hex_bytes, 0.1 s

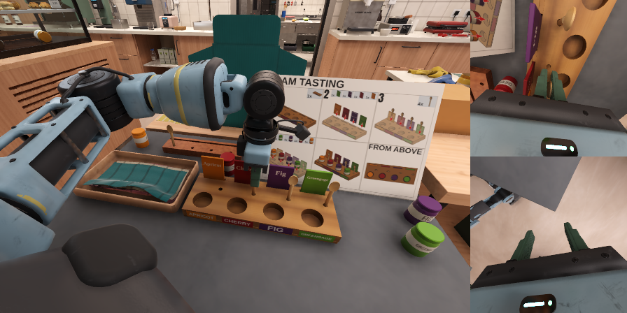R 386 253 -140, 1 100 1, 90 -1 43, 60. L 50 333 335, -1 100 0, -20 0 -98, 8. Base. Head 40 38. Camera 417, 0 62 79, 100 0 0

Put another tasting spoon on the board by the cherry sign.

800800800800800800746800800821800800800F3A800800800800800
